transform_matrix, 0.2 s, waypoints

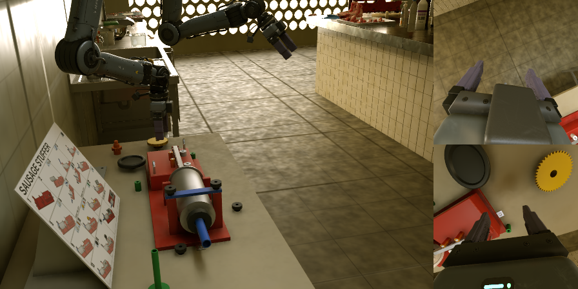R 68 -52 107, 0 -1 -100, -23 97 -1, 71. L 466 275 347, 64 6 -77, -3 -99 -10, 94. Base. Camera 750 -1401 643, -31 88 -37, 95 32 -4
right matrix: -0.973 -0.230 0.001 0.068 -0.230 0.973 -0.006 -0.052 0.001 -0.006 -1.000 0.107; gripper: 0.071
left matrix: 0.767 -0.030 0.640 0.466 -0.087 -0.995 0.058 0.275 0.635 -0.100 -0.766 0.347; gripper: 0.094
base: 0.000 0.000 0.000

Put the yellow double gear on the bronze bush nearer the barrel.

right matrix: -0.989 -0.145 0.005 0.039 -0.145 0.989 0.002 -0.012 -0.005 0.001 -1.000 0.102; gripper: 0.082
left matrix: 0.767 -0.031 0.640 0.466 -0.087 -0.995 0.057 0.275 0.635 -0.099 -0.766 0.347
